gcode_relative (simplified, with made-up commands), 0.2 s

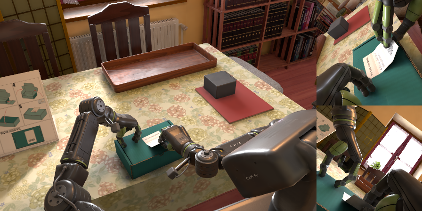R 521 48 858, 69 16 -71, 69 15 71, 0, tips 15 38 125, 21 51 126, 4 52 126, -12 49 122, -28 52 109. L 588 152 837, 0 0 -100, -30 95 0, 30, tips 15 -25 124, 24 -70 125, 6 -69 125, -10 -40 66, -21 -39 59. Base. Camera -175 294 1544, 77 -26 -58, -35 -93 -5

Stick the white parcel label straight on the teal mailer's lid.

T1 G91 G1 X2.3 Y0.8 Z7.2 A0.0 B0.6 C0.0 S0.0
T1 M100 (thumb) 1.5 11.3 -4.5
T1 M100 (index) -0.5 -6.0 -2.6
T1 M100 (middle) -0.1 -2.8 -1.7
T2 G91 G1 X0.0 Y0.0 Z0.0 A0.0 B0.0 C0.0 S32.3
